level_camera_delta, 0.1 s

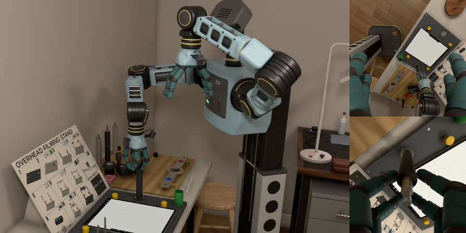R -125 663 1494, 0 100 0, 66 -1 -75, 24, tips 18 -21 130, 19 20 131, -19 7 126, -19 -9 127. L 53 308 1260, 0 100 0, -95 0 -31, 112, tips 19 66 131, 19 -66 131, -19 -66 131, -19 66 131. Base. Camera 820, 1 29 96, 100 -4 0

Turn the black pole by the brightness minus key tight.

R509500495500436500516t501491501i500508500m500516504r500485503 L500500500 B500500500
